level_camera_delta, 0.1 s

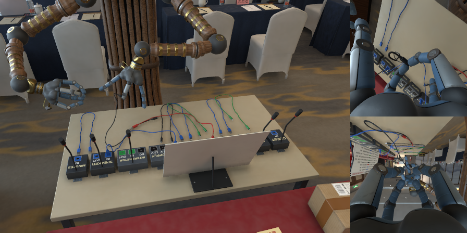R -485 746 1171, 91 38 18, 12 -65 75, 38, tips 0 -29 179, 29 0 179, 0 28 179, -28 0 179. L -278 784 1222, -40 89 -22, -2 23 97, 4, tips 0 11 162, 126 0 173, -1 -13 162, -121 0 176. Base. Camera 965, 0 60 80, 100 0 0

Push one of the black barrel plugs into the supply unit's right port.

R539504511503500490501t500500500i500500500m500500500r500500500 L501501500511492512496t500484486i504500497m500525478r500500500 B500500500
